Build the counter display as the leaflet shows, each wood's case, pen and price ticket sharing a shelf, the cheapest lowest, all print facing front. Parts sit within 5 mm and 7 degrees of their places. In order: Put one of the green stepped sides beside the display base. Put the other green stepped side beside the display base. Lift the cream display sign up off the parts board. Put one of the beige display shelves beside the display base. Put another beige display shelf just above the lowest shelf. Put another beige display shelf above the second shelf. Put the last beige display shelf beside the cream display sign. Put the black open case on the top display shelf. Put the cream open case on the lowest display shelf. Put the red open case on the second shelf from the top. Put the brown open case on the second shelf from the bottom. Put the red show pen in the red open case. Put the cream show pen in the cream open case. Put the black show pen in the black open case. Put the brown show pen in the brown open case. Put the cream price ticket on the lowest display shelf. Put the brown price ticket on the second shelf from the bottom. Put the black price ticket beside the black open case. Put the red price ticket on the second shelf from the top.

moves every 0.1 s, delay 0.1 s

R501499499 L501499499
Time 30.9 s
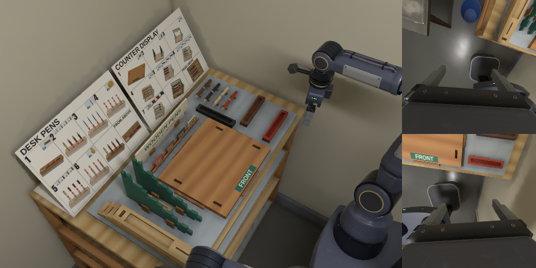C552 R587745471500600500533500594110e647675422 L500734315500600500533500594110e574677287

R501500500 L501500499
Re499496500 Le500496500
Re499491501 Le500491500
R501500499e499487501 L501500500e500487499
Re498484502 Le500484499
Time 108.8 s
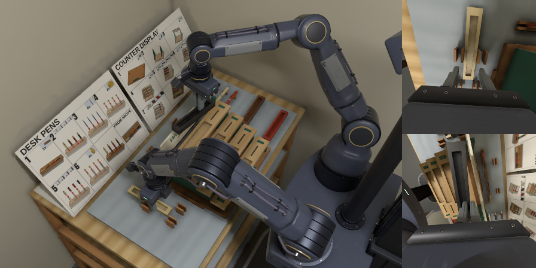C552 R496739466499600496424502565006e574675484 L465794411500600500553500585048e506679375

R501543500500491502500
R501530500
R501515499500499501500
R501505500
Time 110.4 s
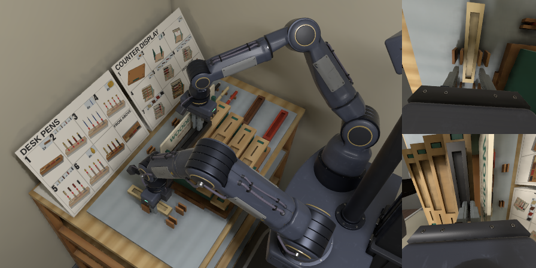C552 R495762465497600495415501552006e570681487 L465798411500600500553500585048e505681376

R503504501501501500500
R502504500503500498500
R501504499505500497500
R501503498
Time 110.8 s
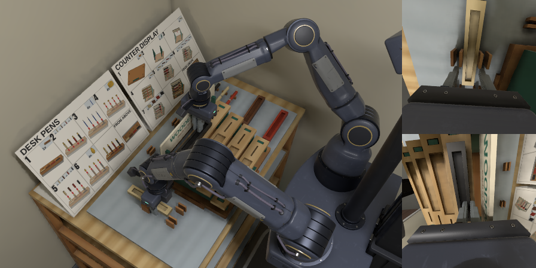C552 R496764465498600497415500553006e569682487 L465800411500600500553500585048e504682377

hold
hold
R501499500
R501500500500500500510 L501499500500500500460
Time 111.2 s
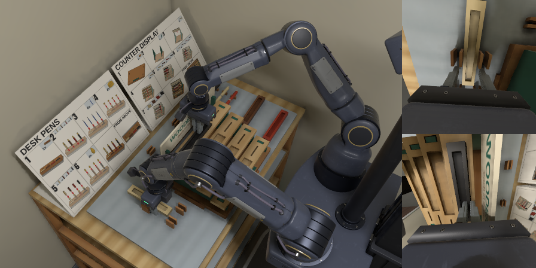C552 R496765465500600500415500553006e568682485 L465800411500600500553500585048e504682377

R501500500500500500506 L501499500500500500460
L501499500500500500460
L501499500500500500460
R501499500 L501499500500500500470
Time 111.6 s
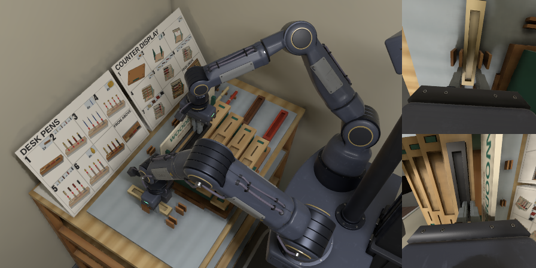C552 R496765465500600500415500553009e568682485 L465800411500600500553500585030e504682377

hold
hold
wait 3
R505487502 L501489500
R511476505500500500511 L501478500
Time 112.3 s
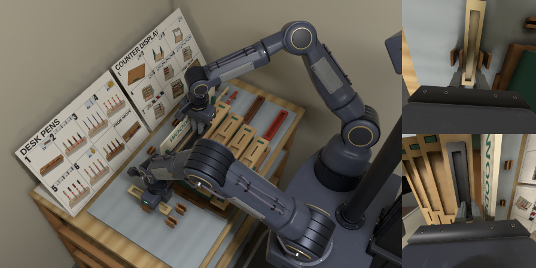C552 R496765465500600500415500553012e568682485 L465800411500600500553500585030e504682377

R527474513 L501470500
R543482521500500500520 L502468500
R552488527e548480517 L501461500500503500500
R555492528500500500520e550482515 L501453500500506500500
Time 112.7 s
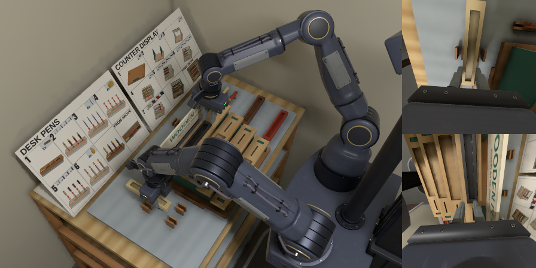C552 R508756471500600500415500553026e578675488 L465788411500600500553500585030e508677374

R555497528 L501446500500509500500
R554502527500500499505 L501442500501511500500
R554509528 L502439500501512501500
R553514527500500500503 L504439501500513501500
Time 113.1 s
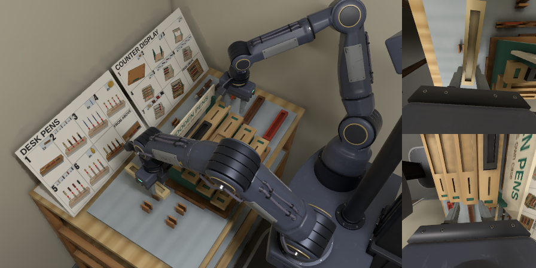C552 R530756483500600500415500553044e599668493 L465766411500600501564500577030e516669367

R550519525500500500500 L510442502500515500500
R549525525 L516445503500518500500
R546530523 L523455504500520500500
R545534523 L529464506500521500500
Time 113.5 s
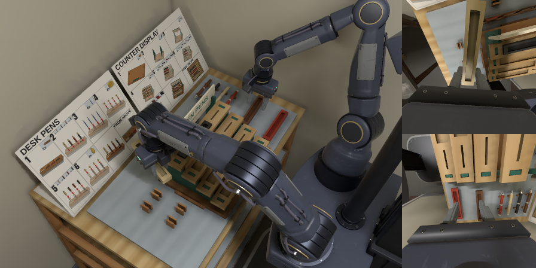C552 R550765494500600500415500553047e615664491 L470743412499600501580500560030e524663361

R542536521 L534477507500520500500
R542539521 L537487507501520500500
R540538520 L538498508501520500500
R538538519 L539506508501521500500
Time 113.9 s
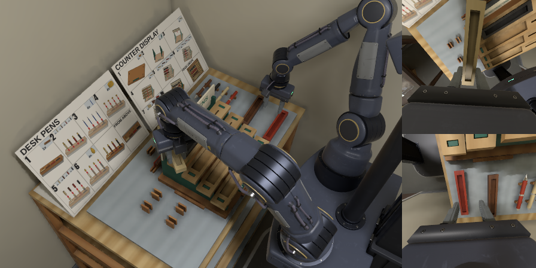C552 R567780503500600500415500553047e620665493 L483734416499600502594500535030e532659356

R526534512 L540514508501521500500
R513527505 L540521508501521500500
R503515500 L538528507501521500500
L538533507501521500500
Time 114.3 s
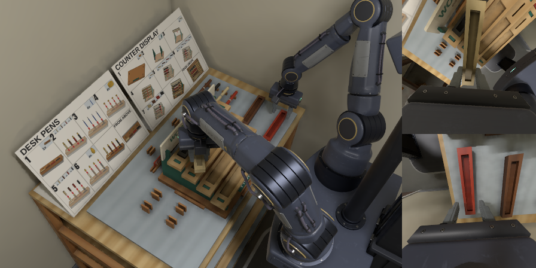C552 R576793508500600500415500553047e619669499 L499741420499600503600500506030e536658353

L538539507501520500500
L538544507501520500500
R500499500 L536547507501520499500
L533547506501520499500
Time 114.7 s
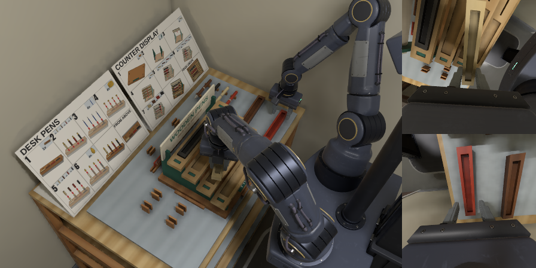C552 R576794508500600500415500553047e618670500 L514758423500600504597501477030e535658356

L525545504501520499500
L517542502501519500500
L508534501501514500500
L503526500500509500500
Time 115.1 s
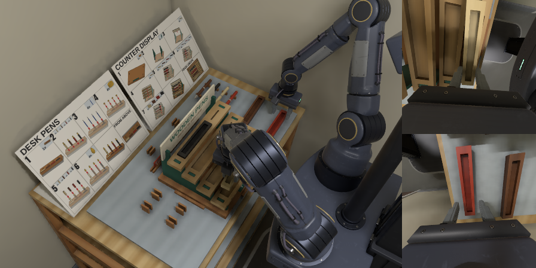C552 R576794508500600500415500553047e618670500 L523776425502600504587500451030e527662366

L501514499
hold
hold
L500499499
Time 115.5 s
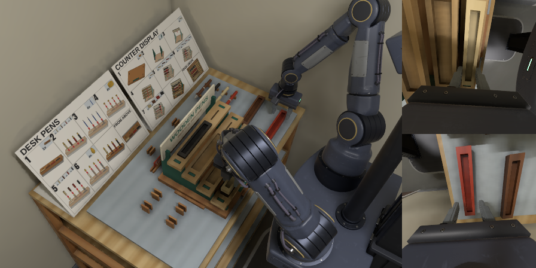C552 R576794508500600500415500553047e618670500 L524782425503600504585500447030e524664371

hold
L500499499501500500500
hold
hold
hold
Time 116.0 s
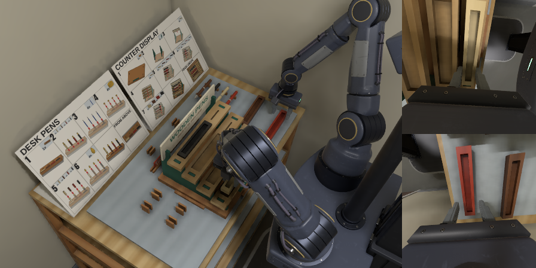C552 R576794508500600500415500553047e618670500 L524782425503600504585500447030e524664371

hold
R501507499 L500504499
R501514498 L500508499
R500516498 L500510499
R501513499 L500508499501500500500
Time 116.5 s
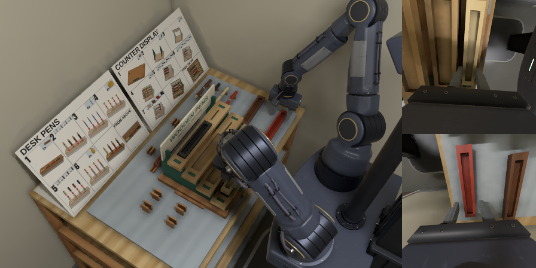C552 R576796508500600500415500553047e617671502 L523783425503600505585500447030e523665372

R501507499 L500506498
L500504497500500500500
R500499499 L501504498497500501500
L501505499495500503500
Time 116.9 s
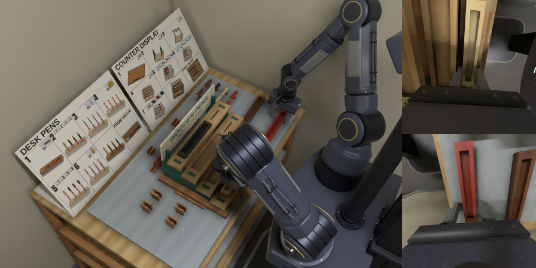C552 R576800507500600500415500553047e614673504 L523786425503600505585500447030e522666373

L501503500496500503500
hold
hold
hold
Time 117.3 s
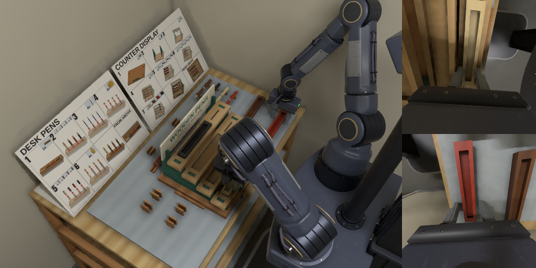C552 R576800508500600500415500553047e614673504 L523788425500600500585500447030e523666378

hold
R500499499500500500460 L501500499500500500510
R500499499500500500460 L501500499500500500504
R501499499500500500460
hold
R501499499500500500461
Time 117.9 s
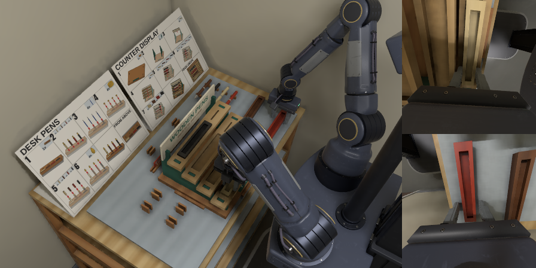C552 R576800508500600500415500553039e614673504 L523788425500600500585500447032e523666378

hold
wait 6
L500500498
hold
hold
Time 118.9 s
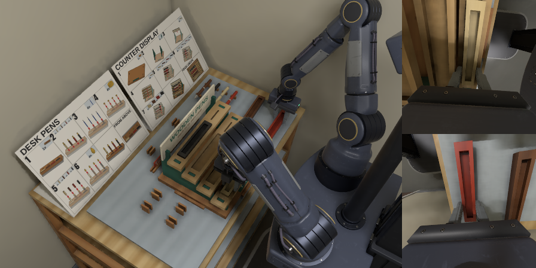C552 R576800507500600500415500553030e614673504 L523788425500600500585500447034e523666378

hold
R500488499 L501486499
R500474499 L499471498500500500497
R500458498 L494457493
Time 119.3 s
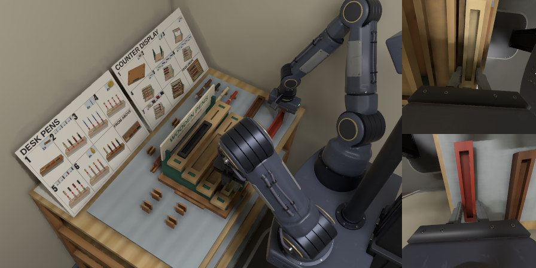C552 R576799508500600500415500553030e615673503 L523786424500600500585500447034e523665377

R497450496 L486454485500500500492
R490447492 L473466475
R484450486 L462484468500500500493
R474458479 L452497470
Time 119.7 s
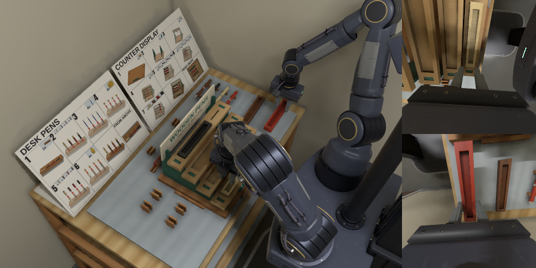C552 R574780506500600500415500553030e625664491 L518770419500600500585500447026e530660361

R466466474499500501500 L446502476
R462478470 L445505487
R459486468 L444505496500500500497
R456492465499500501500 L442504504
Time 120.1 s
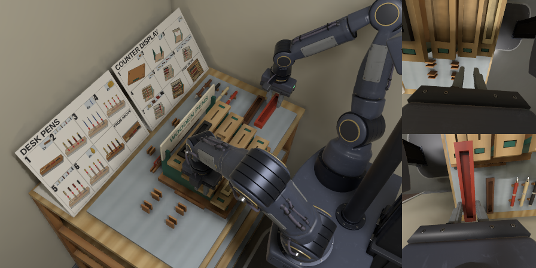C552 R562766497500600499415500553030e624661487 L497770409500600500585500447022e526662356

R456495465 L442504508
R458497466499500501500e464511514 L444504513
R457496465499500501500 L444504517
R457497466 L447505519
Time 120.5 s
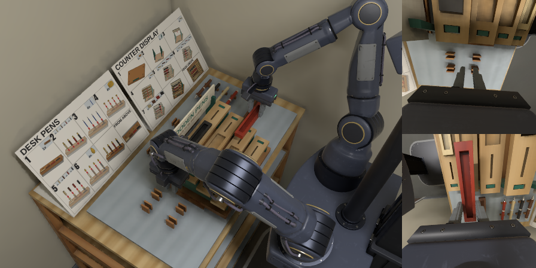C552 R544764483499600499415500553030e611664492 L473772412501600500585499447019e514670361

R456496465499500501500 L451506518
R456496465 L467512512
R457496465499500501500 L484517506
R459497467499500501500 L497513501
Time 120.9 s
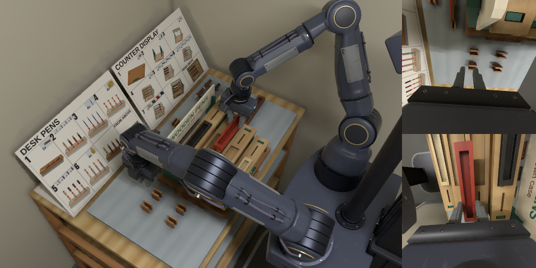C552 R526762468499600497415500553030e594669492 L454775419501600500585499447019e503681369

R462499470
R475507479499500501500
R489515490
R499513499
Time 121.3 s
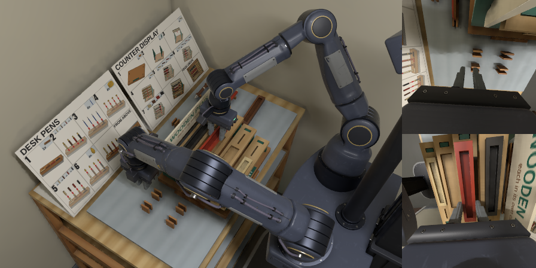C552 R511763456498600497415500553030e578674487 L452779419500600500585500447019e502683370

L502499501
hold
hold
hold
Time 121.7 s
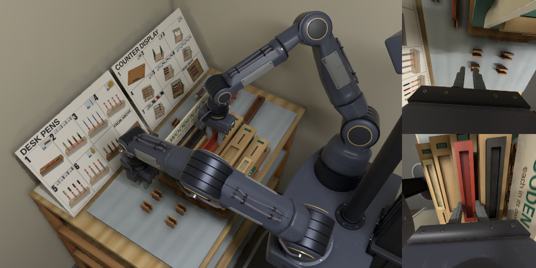C552 R510766456498600496415500553030e577675487 L453779419500600500585500447019e502683370

hold
hold
L501499501
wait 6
R501503500
R501507500499500501500
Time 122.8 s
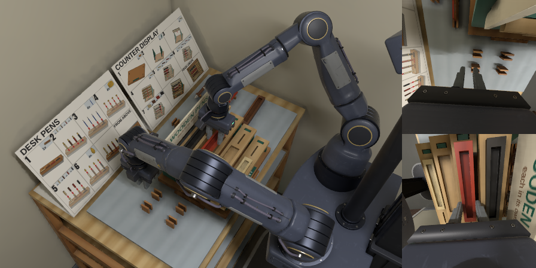C552 R510766456498600496415500553030e577675487 L453779420500600500585500447019e502683370

R502510501
R502509501
R502506501
R502504501
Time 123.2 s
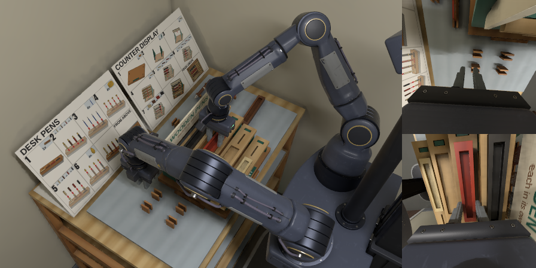C552 R510770456497600495415500553030e576677488 L453779420500600500585500447019e502683370

R502504500503500498500
R501505499505500497500
R501503498504500498500
hold
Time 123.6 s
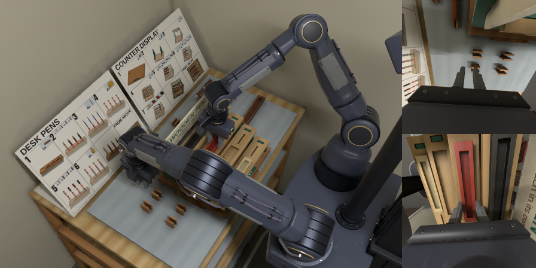C552 R510772456500600500415500553030e574677487 L453779420500600500585500447019e502683370

hold
R501499500500500500500
R501499500500500500510
R501499500500500500504
hold
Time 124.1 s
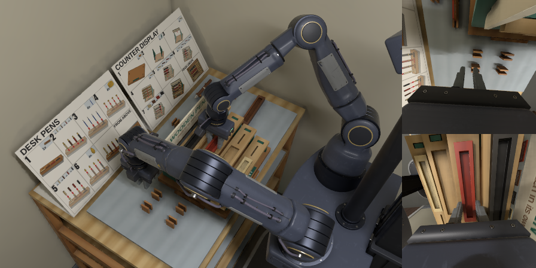C552 R510772456500600500415500553030e573677486 L453779420500600500585500447019e502683370

hold
hold
hold
hold
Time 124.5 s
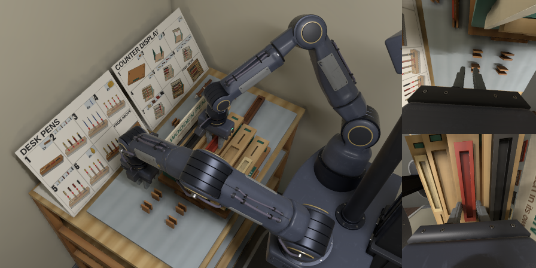C552 R510772456500600500415500553034e574677486 L453779420500600500585500447019e502683370

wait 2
R502486500
R503473503500500500503
R510463515500499500500
R519465528500499500507
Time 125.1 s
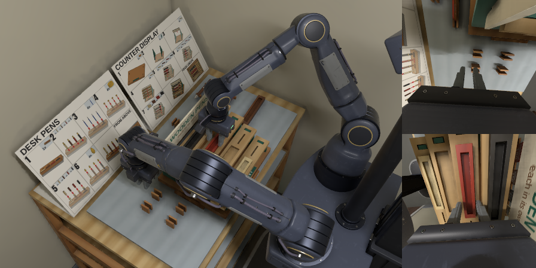C552 R511767457500600500415500553034e576675486 L453779420500600500585500447019e502683370

R527473540
R531484546500500499503
R533494549500499499500
R533499549e535496514
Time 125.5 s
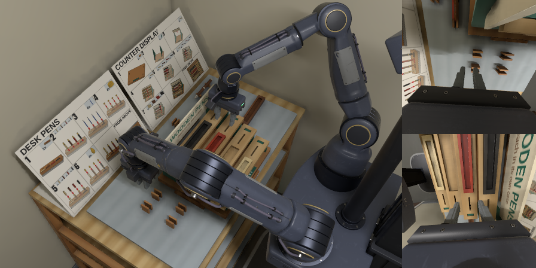C552 R520756472500600500415500552044e591669490 L453779420500600500585500447019e502683370

R533506549e532499513
R532512548500499500504
R531519547
R531524545
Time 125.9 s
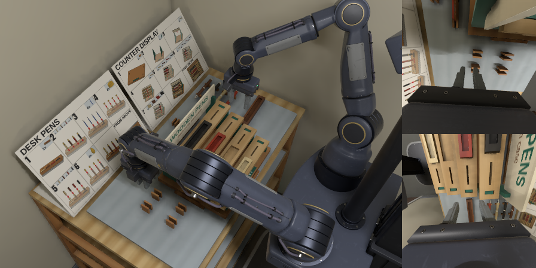C552 R532758492500600500414500551048e604668495 L453779420500600500585500447019e502683370

R528529542
R527533540
R525536538501499500500
R525539537
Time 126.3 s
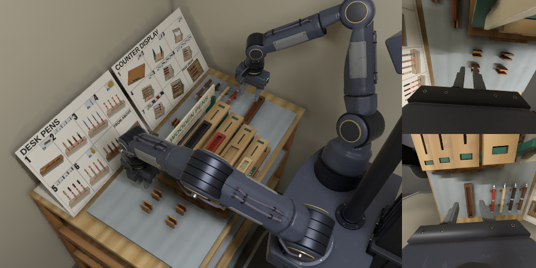C552 R544770510500600499414500551048e610670500 L453779420500600500585500447019e502683370

R524540535
R522538532
R514533521
R507527510
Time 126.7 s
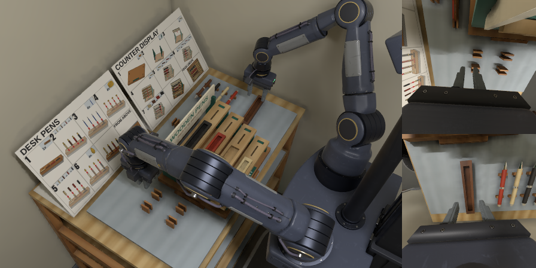C552 R553786524500600500413500550048e611677507 L453779420500600500585500447019e502683370

R501514501
R501504499
hold
hold
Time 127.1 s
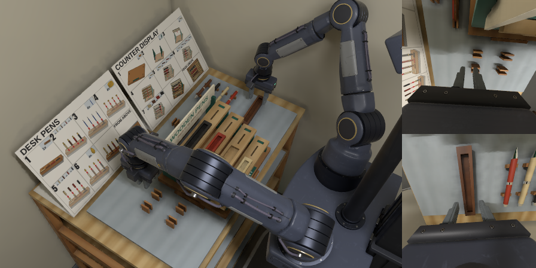C552 R555794527500600500413500550048e610681511 L453779420500600500585500447019e502683370

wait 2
R500499499
hold
R500499498
hold
R500499499
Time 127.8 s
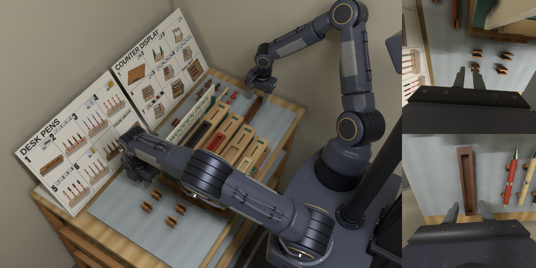C552 R555793527500600500413500550048e609681510 L453779420500600500585500447019e502683370

hold
R500504500
R501511499
R501516499
R500515499
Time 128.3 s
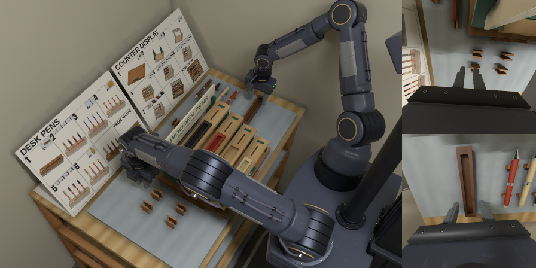C552 R554795527500600500413500550048e609682511 L453779420500600500585500447019e502683370

R500510500
hold
R501500499
hold
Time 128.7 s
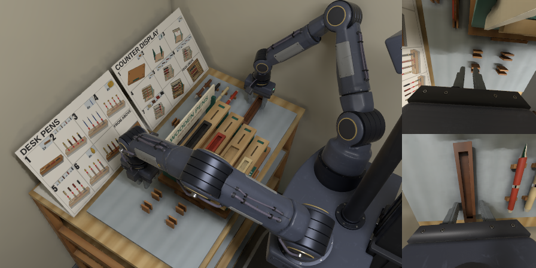C552 R554800527500600500413500550048e607684513 L453779420500600500585500447019e502683370

R501499499500499500460
R501499499500499500460
R501499499500500500460
hold
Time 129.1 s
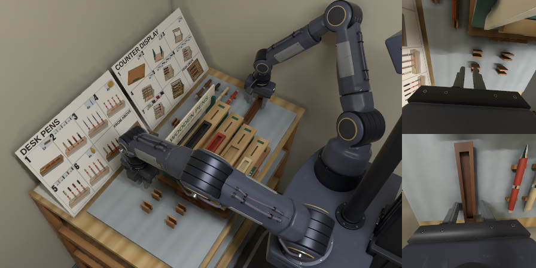C552 R554800527500600500413500549048e607684513 L453779420500600500585500447019e502683370

hold
R500499500500500500468
hold
hold
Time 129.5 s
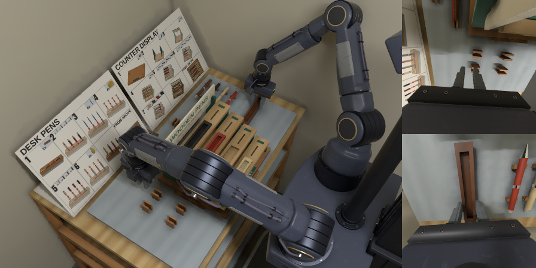C552 R554800527500600500413500550030e607684513 L453779420500600500585500447019e502683370

hold
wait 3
R501488499
R501474499
R501458499
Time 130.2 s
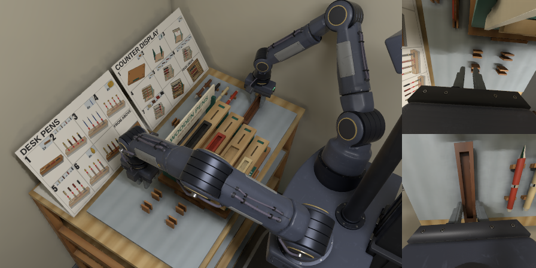C552 R554797527500600500413500550030e607684512 L453779420500600500585500447019e502683370

R500450498
R499444496
R497445491
R493450481
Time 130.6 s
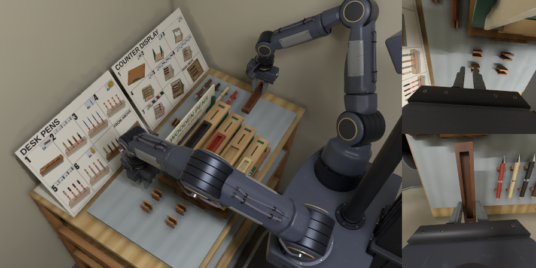C552 R554777526500600500413500550030e614674505 L453779420500600500585500447019e502683370

R488456472499501500500
R484468461e502490487
R481478454
R480491450499500501500
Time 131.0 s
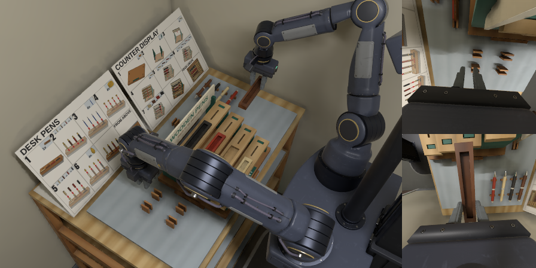C552 R549761513500600500414500550030e617667497 L453779420500600500585500447019e502683371

R479497449498501501500
R479501447
R479502448
R479502448499500501500
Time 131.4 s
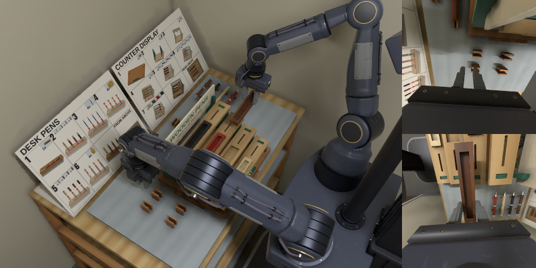C552 R540760492499600498414500551030e612666494 L453779420500600500585500447019e502683371

R479502449499501501500
R479502448499501501500
R479502448499501501500
R479502448
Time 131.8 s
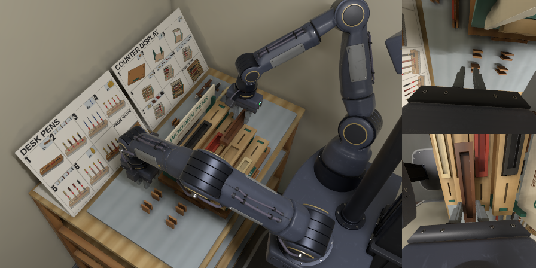C552 R532761471499600498415500552030e601667492 L453779420500600500585500447019e502683371

R479504449498500501500
R482514456
R486524465499501501500
R492528480
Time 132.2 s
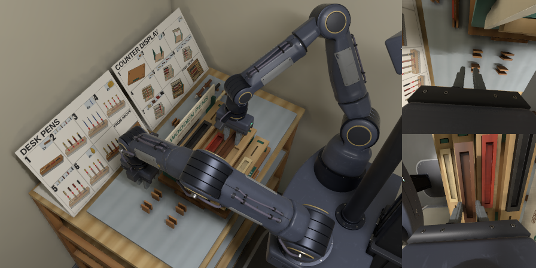C552 R524766452498600496415500552030e588669488 L453779420500600500585500447019e502683371

R498524492
R501514499
hold
hold
